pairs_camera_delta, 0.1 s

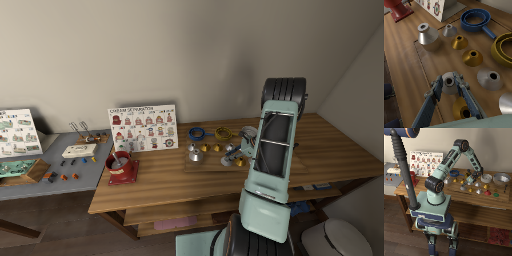R 223 172 848, -57 49 66, 28 -64 72, 32. Base. Camera 761, 0 -74 -67

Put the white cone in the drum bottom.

position x=+0 y=+4 z=+4 rotation rx=+0.0 ry=+0.2 rz=-0.1 | base forward=+0 left=+0 turn_left=+0.0
